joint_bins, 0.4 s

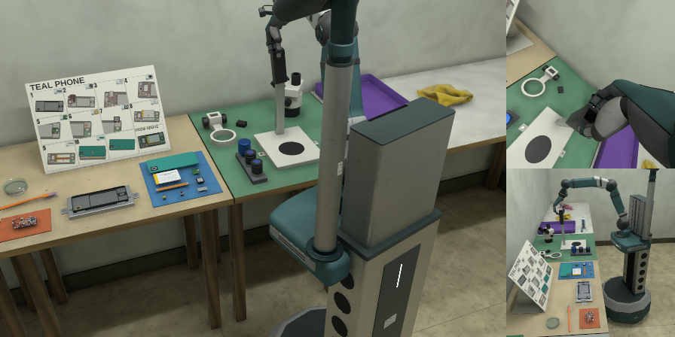R joints 19 13 80 64 -2, 563 -159 322, -24 6 -97, 93 -29 -25, 29, tips 15 25 124, 21 69 125, 4 69 125. Torso joints 509. Base. Camera -702 820 947, 68 -47 -56, -58 -81 -2

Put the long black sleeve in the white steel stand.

130 127 134 122 126 37 128 128 128 128 128 128 128 128 128 128 128 128 128
